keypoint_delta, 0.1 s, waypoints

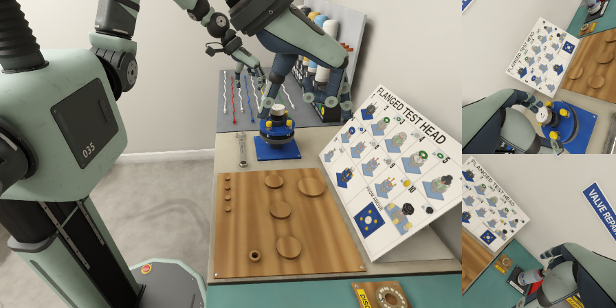R 80 146 277, -1 100 0, 99 1 -12, 61, tips 13 -11 103, 13 89 104, 5 37 62, -9 34 56. L 40 315 802, 0 100 -1, -95 0 33, 58, tips 13 -4 105, 20 -75 105, 5 -74 105, -8 -34 55. Base. Camera 573, -4 59 81, 100 6 0

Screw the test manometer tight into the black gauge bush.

done
